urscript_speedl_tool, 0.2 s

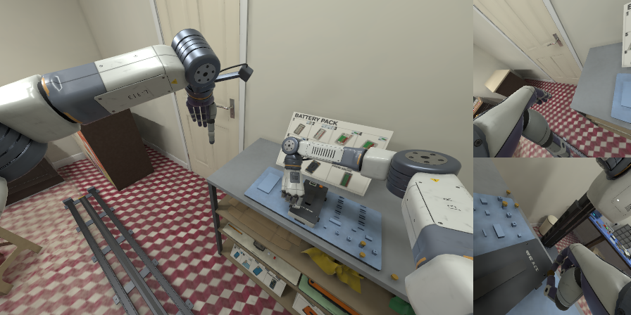R 220 508 401, 0 100 -3, -12 -3 -99, 2, tips 18 34 106, 18 57 108, 7 45 63, -10 43 56, -22 41 51. L -83 218 446, 0 100 0, 23 0 -97, 96, tips 15 12 123, 21 -106 124, 4 -106 125, -13 -107 122, -28 -104 102. Base. Camera 559, 0 58 81, 100 0 0

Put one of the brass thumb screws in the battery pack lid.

speedl(in_tool([0.014, -0.002, 0.014, -0.09, 0.04, -0.04]), a=5) # right
rq_move(255) # right
set_thumb([0.000, 0.000, 0.000]) # right
set_index([0.000, 0.000, 0.000]) # right
set_middle([0.000, 0.000, 0.000]) # right
set_ring([0.000, 0.000, 0.000]) # right
set_little([0.000, 0.000, 0.000]) # right
speedl(in_tool([0.000, 0.000, 0.000, 0.00, 0.00, 0.00]), a=5) # left
rq_move(0) # left
set_thumb([0.000, 0.000, 0.000]) # left
set_index([0.000, 0.000, 0.000]) # left
set_middle([0.000, 0.000, 0.000]) # left
set_ring([0.000, 0.000, 0.000]) # left
set_little([0.000, 0.000, 0.000]) # left
set_base([0.000, 0.000, 0.00])
